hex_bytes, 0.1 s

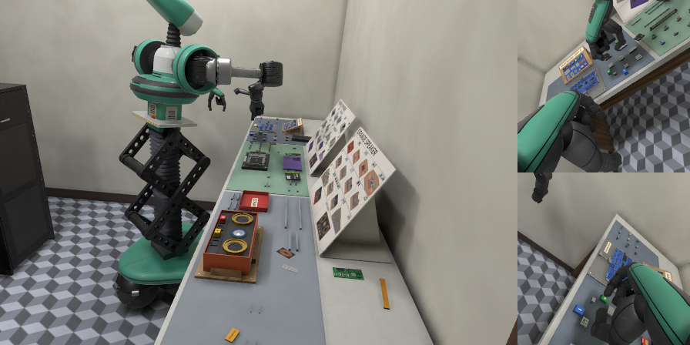R -6 454 1913, 0 100 0, 9 0 100, 10, tips 18 30 106, 18 65 108, 7 44 74, -10 40 66, -21 39 59. L -218 418 2005, 0 100 0, -100 0 0, 41, tips 15 -9 125, 15 -85 126, 6 -43 74, -10 -40 66, -21 -39 60. Base. Camera 1347, 2 37 93, 100 -5 0

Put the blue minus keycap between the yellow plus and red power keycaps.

808802849800800800E4F800800800800800800800800800800800800800800800800800800800800800943800800800800800800800800800800800800800800800800800800
